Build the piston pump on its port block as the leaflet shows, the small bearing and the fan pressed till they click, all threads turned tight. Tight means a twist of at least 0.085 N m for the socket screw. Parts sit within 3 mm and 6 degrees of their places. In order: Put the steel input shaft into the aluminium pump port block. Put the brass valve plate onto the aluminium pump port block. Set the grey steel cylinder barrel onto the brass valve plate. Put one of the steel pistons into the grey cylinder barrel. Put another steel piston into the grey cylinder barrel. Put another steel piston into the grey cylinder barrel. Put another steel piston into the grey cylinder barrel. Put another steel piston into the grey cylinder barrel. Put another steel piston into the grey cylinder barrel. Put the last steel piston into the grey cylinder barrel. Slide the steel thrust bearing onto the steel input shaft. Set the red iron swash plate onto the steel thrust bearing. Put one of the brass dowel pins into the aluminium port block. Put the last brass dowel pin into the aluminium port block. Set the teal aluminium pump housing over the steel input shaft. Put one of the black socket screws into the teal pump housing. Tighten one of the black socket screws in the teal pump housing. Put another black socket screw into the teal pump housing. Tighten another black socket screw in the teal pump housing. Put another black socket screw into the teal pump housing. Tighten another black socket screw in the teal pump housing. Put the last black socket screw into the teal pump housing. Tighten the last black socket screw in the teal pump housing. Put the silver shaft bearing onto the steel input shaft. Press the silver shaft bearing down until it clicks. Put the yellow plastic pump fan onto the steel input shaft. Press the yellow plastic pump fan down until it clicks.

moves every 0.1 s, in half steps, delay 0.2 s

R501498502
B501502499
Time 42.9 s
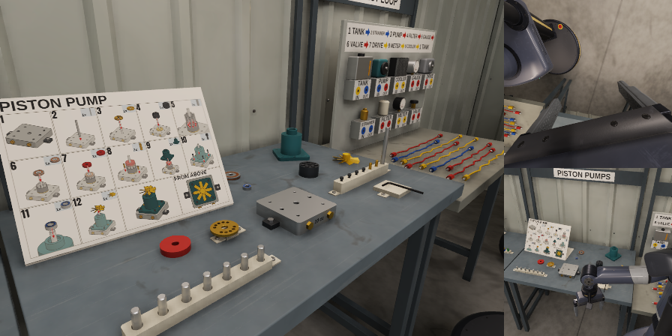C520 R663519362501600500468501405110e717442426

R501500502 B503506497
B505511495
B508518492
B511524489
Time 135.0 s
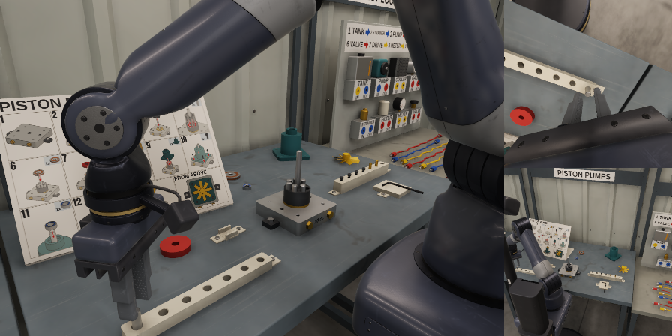C520 R460577331501600500481500402024e522462341

R501502502500498500476
hold
hold
hold
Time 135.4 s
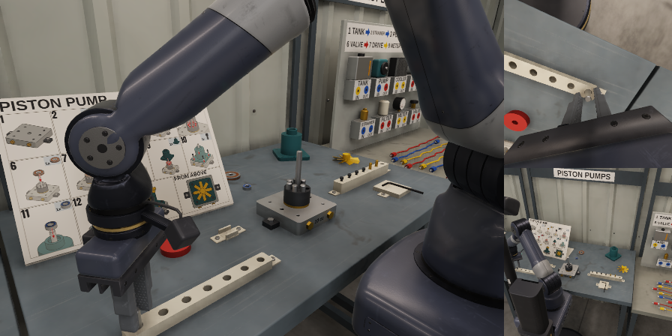C520 R460580331501600500481500402022e521463341

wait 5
R503498501
hold
hold
R503476501
R503452501
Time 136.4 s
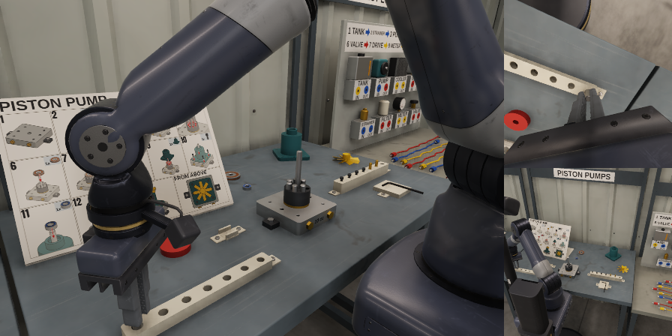C520 R460580331501600500481500402010e521463341

R504440503
R508440507
R527444523
R547452541
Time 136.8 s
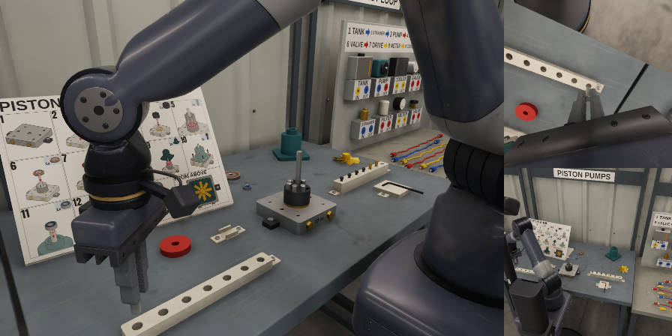C520 R460570331500600500482500402010e526459342

R568460560
R580466572
R585470577
R587470577
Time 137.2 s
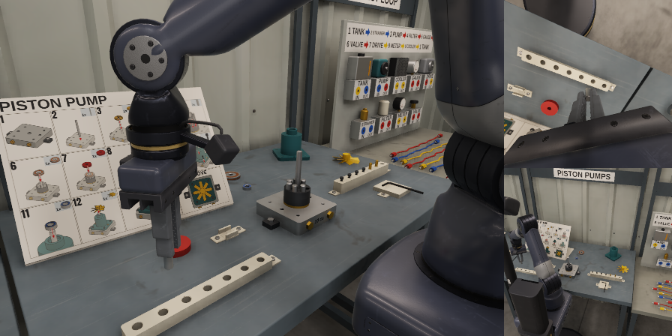C520 R474559343500600499481499402010e542449348

R587470577
R588468579
R585468578
R586468580
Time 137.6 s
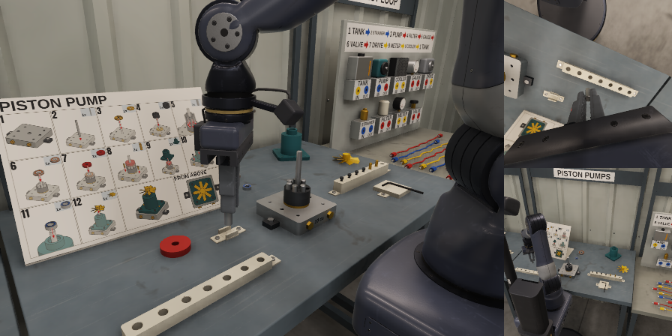C520 R490554358500600499481499402010e556444352

R587470582
R584470585
R576468590
R566468597
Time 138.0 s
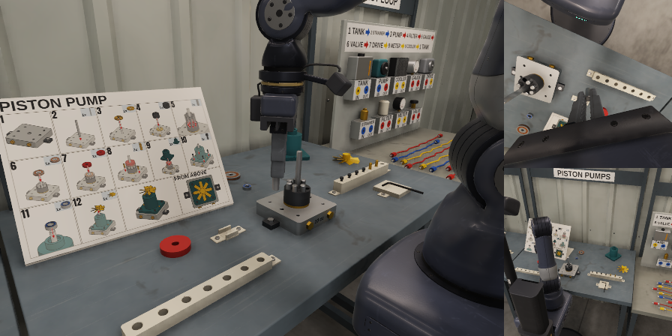C520 R511546377500600499481499402010e577441352

R554470605
R546470607
R535476599
R524486584
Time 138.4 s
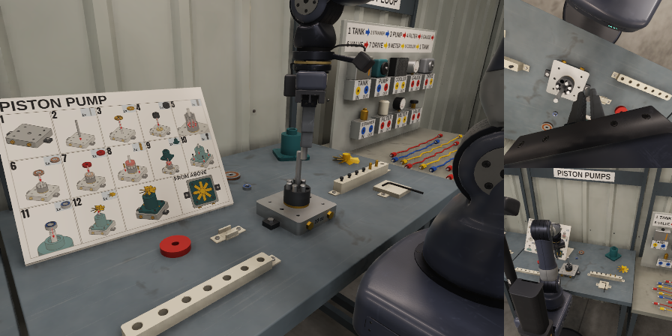C520 R522540396500600498481498402010e581441350

R515510562
R510536544
R505554524
R502564508
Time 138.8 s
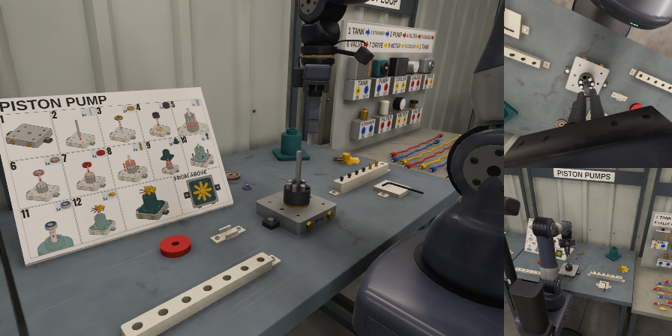C520 R527540412500600499481499402010e576441354

R500568500
R500566500
R500556500
R502544499
